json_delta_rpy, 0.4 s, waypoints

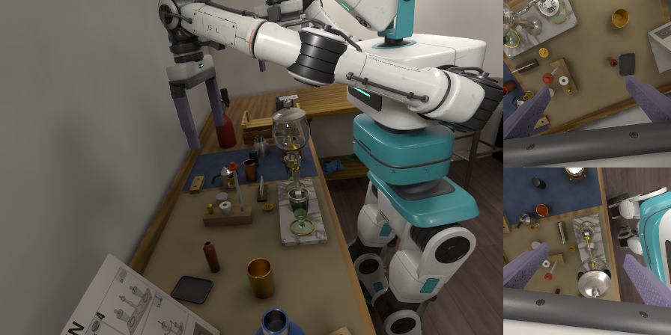R 320 -160 1267, 0 0 -100, -88 47 0, 128. L 563 77 1189, 0 1 -100, 41 91 1, 128. Base. Camera 477 752 1430, 0 -88 -47, -98 9 -16

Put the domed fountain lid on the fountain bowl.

{"done": true}
